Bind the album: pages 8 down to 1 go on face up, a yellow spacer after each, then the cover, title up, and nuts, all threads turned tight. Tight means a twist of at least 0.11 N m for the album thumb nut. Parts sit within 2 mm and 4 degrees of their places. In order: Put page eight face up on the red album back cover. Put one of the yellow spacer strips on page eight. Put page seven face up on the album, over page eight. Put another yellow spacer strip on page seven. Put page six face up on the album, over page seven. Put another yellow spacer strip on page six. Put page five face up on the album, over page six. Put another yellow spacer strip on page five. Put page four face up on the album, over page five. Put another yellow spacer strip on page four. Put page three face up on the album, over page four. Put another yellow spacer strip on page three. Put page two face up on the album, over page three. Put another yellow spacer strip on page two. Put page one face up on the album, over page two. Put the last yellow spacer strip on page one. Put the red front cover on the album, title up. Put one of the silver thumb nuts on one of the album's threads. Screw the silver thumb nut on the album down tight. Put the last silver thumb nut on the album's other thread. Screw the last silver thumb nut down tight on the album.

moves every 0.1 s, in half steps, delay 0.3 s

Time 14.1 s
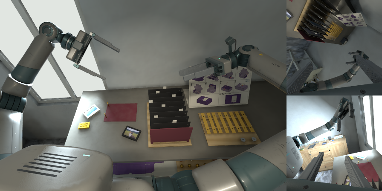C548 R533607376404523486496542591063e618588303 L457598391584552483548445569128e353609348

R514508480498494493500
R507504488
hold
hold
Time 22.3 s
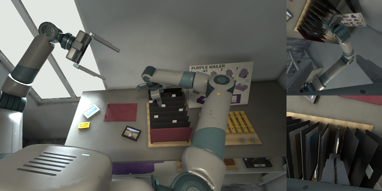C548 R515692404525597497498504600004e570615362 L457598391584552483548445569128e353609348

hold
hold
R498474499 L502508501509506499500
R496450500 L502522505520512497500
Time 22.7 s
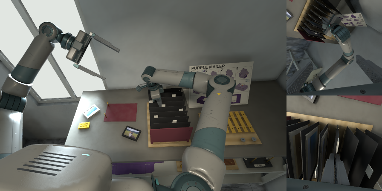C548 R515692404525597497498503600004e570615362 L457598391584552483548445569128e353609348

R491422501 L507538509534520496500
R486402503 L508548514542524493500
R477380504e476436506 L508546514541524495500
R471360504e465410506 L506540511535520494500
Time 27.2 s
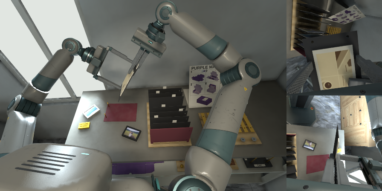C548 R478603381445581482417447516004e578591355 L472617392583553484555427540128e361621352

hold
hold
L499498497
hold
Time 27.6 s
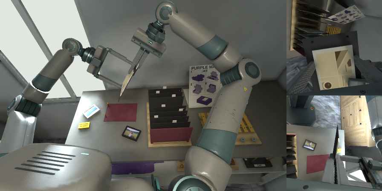C548 R478603381445582482417447516004e578591355 L472617393583553484554426541114e361621352

hold
hold
R497498497500500500522
hold
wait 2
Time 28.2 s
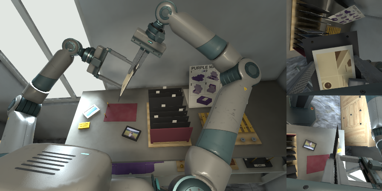C548 R478603381445582482417447516004e578591355 L472617393583553484554426540114e361621352

R503496497 L495502496
R514478501 L485520494499498502500
R534458507500504500500 L472546495498494506500
R566446517494522498500e525476473 L458580507492480516500
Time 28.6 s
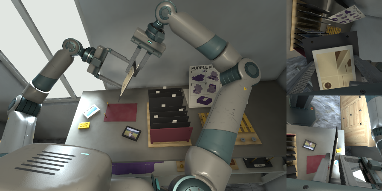C548 R478603381445581482417447517026e577591355 L472617393583553484555427540114e361621352

R597452525487546495500e552478454 L452608524486466531500e460506482
R624480529478574491500e580488433 L446634543480450546500e468486483
R640514532472594489500e597506422 L446646556475440557500e484468496
R643554530468606488500e603522414 L442656561473432563500e506464502
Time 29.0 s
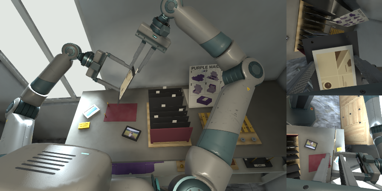C548 R484598383444582484417448522026e579589353 L468625393581557487556430545114e358624350

R640582527467610487500e599532412 L441658563472428564500e526464515
R630604523467610487500 L436658563472428564500e544468524
R622616518469606486500 L433656562474428565500
R615626513471602486500 L432654559474428565500
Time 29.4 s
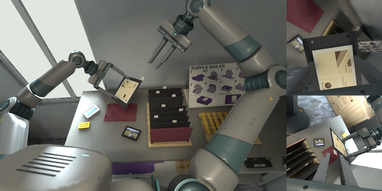C548 R508602388446584502442461571026e597590337 L459651403560580503553458574114e355620349

R610630511473596487500 L434650553474430565500
R608636508472594489500 L441640546477438558500
R606638505472590489500 L451628537481448548500
R603642502474588490500 L463614524487462533500e586536523
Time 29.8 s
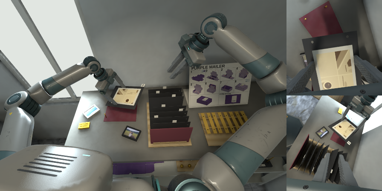C548 R525619391455588514483476595026e607595328 L450673412531595507533483593114e362617352

R597642499475586488500 L475602514491476522500e564542512
R596642497475586488500 L483590504e540542507
R595642494475586488500 L491576501498494506500
R595644492475588488500e513530479 L494552500
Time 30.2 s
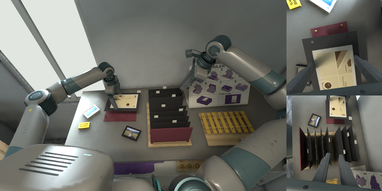C548 R544644392470593520535492593026e615605316 L442696418503600500507499600114e380622358

R596644491475588488500
R597642489475590488500
R596642484475590488500
R597640482474586490500
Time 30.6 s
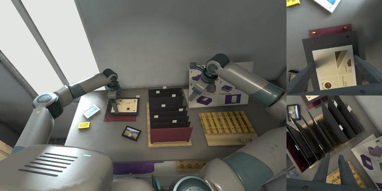C548 R559667392485597517574500567026e618610312 L441706419500600499504501600114e382627358

R596638480476578490500
R593634481482566491500
R583628481486552492500e497526507
R560612485491534494500e496518511
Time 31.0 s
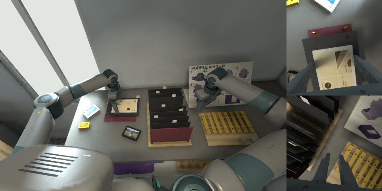C548 R574689390496600507597503526026e619615311 L441706419500600500504500600114e383627358

R535590488495518496500e492516514
R516556493499508497500
R506528496
hold
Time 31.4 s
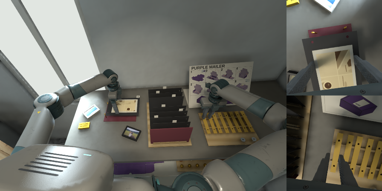C548 R584707387499600500600501504026e619618311 L441706419500600500504500600114e382627358

R499500497
hold
hold
hold
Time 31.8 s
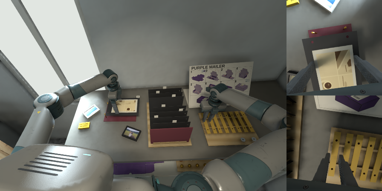C548 R586712387500600500600500501026e618620312 L441706419500600499504501600114e382627358

hold
R496496499
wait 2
R499508497 L479502498502500501500
R500520496 L461506500
R500528494 L455510500
R500528496 L461510500
R499524497 L477508499
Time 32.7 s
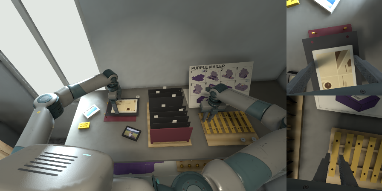C548 R586714387500600500600500502026e618620312 L439707419500600500504500600114e381627358

R499522497 L488508497
R499514497 L494508498
L497512497
L499516497
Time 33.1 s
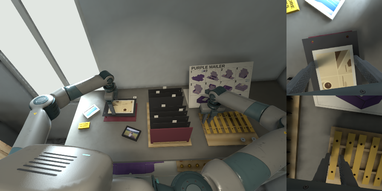C548 R586718387500600500600500502026e618621313 L435708420500600500504500600114e378628357

R499498497500500500474 L499524497
L499536497
L499548497
L499554497502502501500
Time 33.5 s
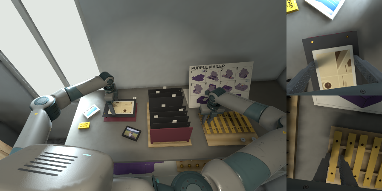C548 R586719387500600500600500502026e618622313 L435711420500600500504500600114e378630357

L498552499
L499536497
L499520497500500500500
hold
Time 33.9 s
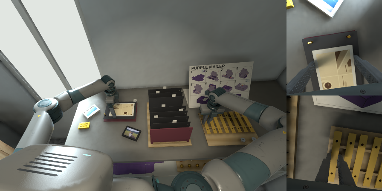C548 R586719387500600500600500502020e618622313 L435719420499600500505500600114e379635356

hold
hold
hold
L499496497500500500510
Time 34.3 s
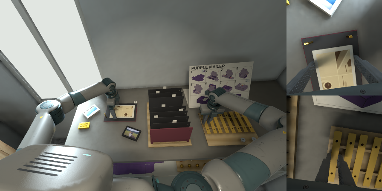C548 R586719387500600500600500502020e618622313 L435722420499600500505500600114e380636356

L499496497500500500509
hold
hold
hold
hold
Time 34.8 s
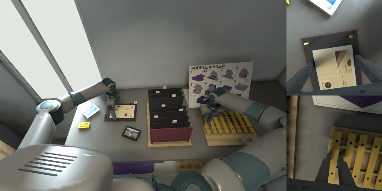C548 R586719387500600500600500501020e618622313 L435722420499600500505500600123e380636356

R498472499 L499472497
R496444499 L499444497e498466506
R494406504500502500500 L499412497e491450505
R488380508 L498392495501502498500e487440506
R475358514 L502378490503508493500e470436499
R458348520 L504368484506516485500e448434490
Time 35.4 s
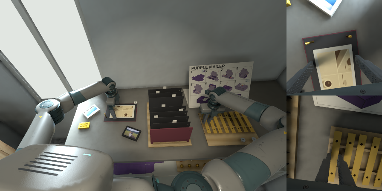C548 R586717387500600500600500502020e618621312 L435719420499600500505500600123e380634356

R433350527 L511358477510528474500
R410360533500502500500e463454567 L516346465514538465500
R386378539e453456580 L521338459516544459500
R368396540500502500500e439454596 L522334455519548456500
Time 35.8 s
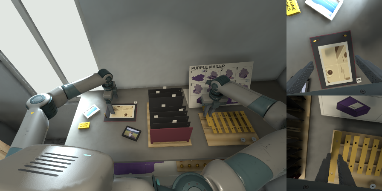C548 R582694390500600500600500501020e617615313 L435699418503600502510497600123e371622356

R355416542e427458604 L523332453520550454500
R348432543500502500500 L523332453518550453503
R341446545 L524330451518550453500
R335460543500502500500 L524328451518550453500
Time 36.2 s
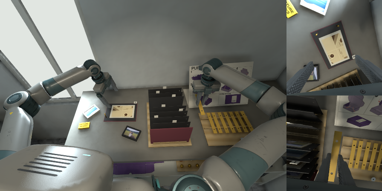C548 R567677395500600500600500500020e612610322 L438677414522597507528486595123e359616351

R332474544e390474605 L522328449520550454500e461488478
R331484541e382478602 L521328448518550453500e474488483
R329494540e376482595 L519328447518550453500e486488492
R329502540502502501500e370492591 L519326447518550453500e498492499
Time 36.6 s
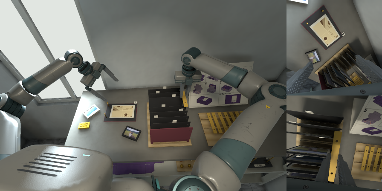C548 R540667404500600500600500499020e595603343 L442648406550586507548465580126e347612345

R329512540e364500584 L519330447518550455500e510494508
R332520539e360506578 L517336446519548458500e521492513
R333530537e354512571 L514360454515540463500e523492513
R335538536e350520564 L511392461512532470500
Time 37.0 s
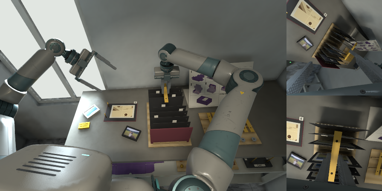C548 R514666411501600500600499498020e576601358 L445621398571571498556445562126e345610344

R336546534502502501500e348526554 L508432475507520481500
R339552533
R341564532
R346572532 L500494496
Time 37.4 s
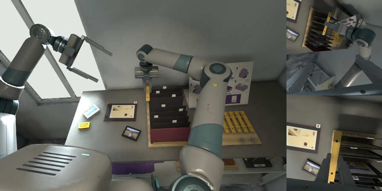C548 R488671418501600499600499498020e553602368 L447600391581557487556430544126e348608345

R351580529
R356588527e334560508
R364596524
R373598521
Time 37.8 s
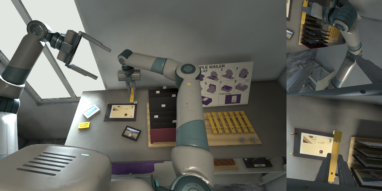C548 R463681424501600499600499497020e528610374 L448597390582555485555428542126e348608345

R394586518504502501500
R419568513
R451542509
R479520505502500501500
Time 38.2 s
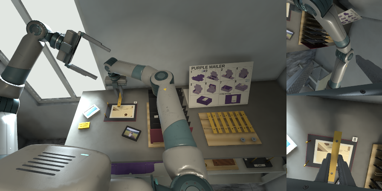C548 R444694428501600499600499497020e509617374 L447597390582555485555428542126e348608345

R496506500
hold
hold
hold
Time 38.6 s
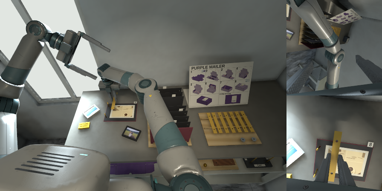C548 R433703430500600500600500496020e495624371 L447597390583555485555428542126e348608345

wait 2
R506498496 L505498498
R508498497 L508498497
R508498497
hold
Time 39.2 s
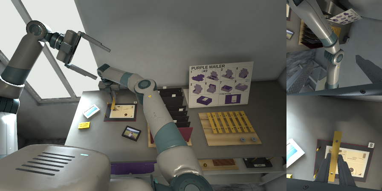C548 R433704430500600500600500496020e494624371 L447597390583555485555428542126e348608345

hold
hold
R485502483
R466508472
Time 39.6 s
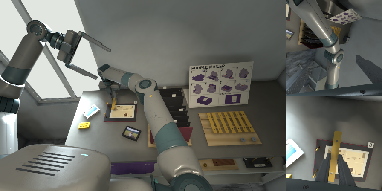C548 R433704430500600500600500496020e495624371 L448597390582555485555428542126e348608345

R446514457
R437516454
R435516453e448512479
R441514458e450510480
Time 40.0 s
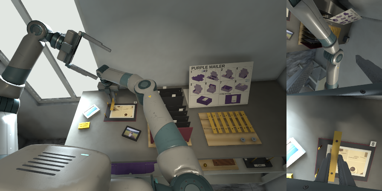C548 R430704428500600500600500496020e494624371 L448597390582555485555428542126e348608345

R459512469
R478510479499500502500
R492510488
R498510493
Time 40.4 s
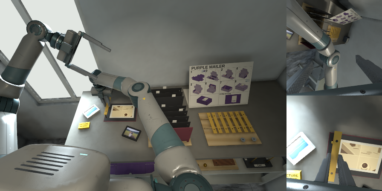C548 R419708421500600500600500496020e486626368 L448597390583555485555428542126e348608345

R501512496
R501516496
R503530497
R503544497
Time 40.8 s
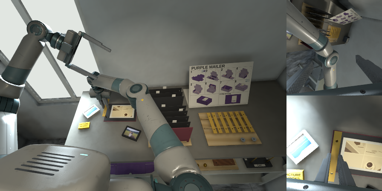C548 R418709420500600500600500496020e485627368 L448597390582555485555428542126e348608346

R503554497
R503554499
R501540496
R501520496502500501500
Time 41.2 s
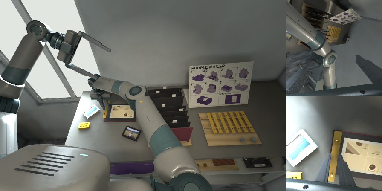C548 R418715420500600500600500496020e484630367 L448597390583555485555428542126e348608345

hold
hold
hold
R503498497
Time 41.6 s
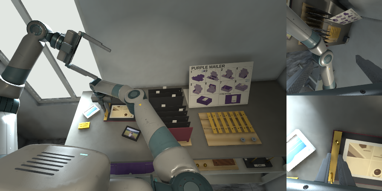C548 R418721420500600500600500496020e483635366 L448597390583555485555428542126e348608345

R503498497500500500510
R503498497500500500506
R503492497
R503470497
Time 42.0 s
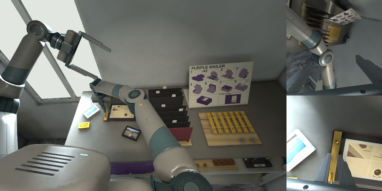C548 R418721420500600500600501496023e483635366 L448597390583555485555428542126e348608345

R503442497
R506414496500498500500e513448511
R516398493498490499500e525436514
R543402483495470496500
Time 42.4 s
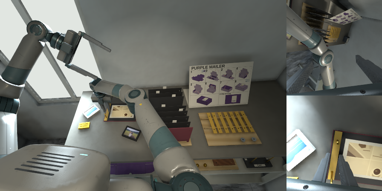C548 R418719420500600500600500496026e483634366 L448597390583555485555428542126e348608345

R574416469491448494500
R606426454488428491500
R630428444488418491500
R641426437487416490500e636448521
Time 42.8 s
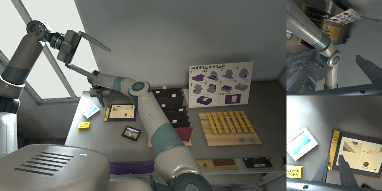C548 R422703418501600499600499508026e491623370 L448597390583554485555428542126e348608345

R647426433487416490500e641446513 L503498497
R647426431487420490500e633446505
R648428429487424490500
R648428429487428490500
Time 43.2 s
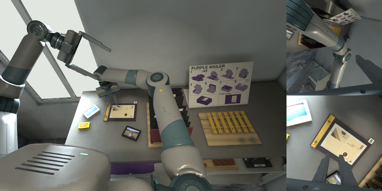C548 R442692409507600495587496550026e513614374 L448597390583555485555428542126e348608345

R648430429487428490500
R648432429487428490500
R649436428488430491500e626462470
R651442426488432491500e629466463
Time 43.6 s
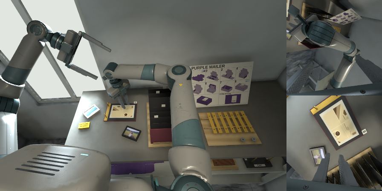C548 R462683400513599494563496577026e530608374 L448597390583555485555428542126e348608345

R650448426488434491497e627466455
R650456424488438491500
R643468427490446492500
R616494440491460494500
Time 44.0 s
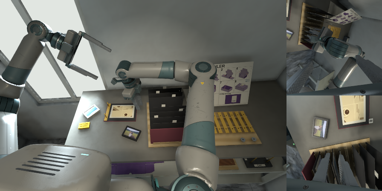C548 R485673389520598495530499595025e551602369 L448597390583555485555428542126e348608346

R583518459495474496500
R546524477
R521518489
hold
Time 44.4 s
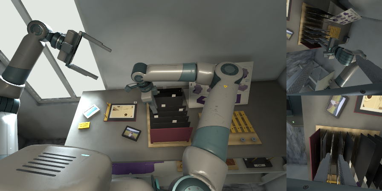C548 R506669378524597497503503600023e570599361 L448597390582555485555428542126e348608346

hold
hold
hold
hold
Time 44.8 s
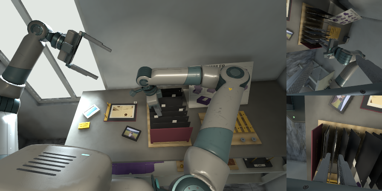C548 R510672376525597497499504600023e575601358 L448597390582555485555428542126e349608346

hold
R496500499
hold
R496500499
hold
R498498499
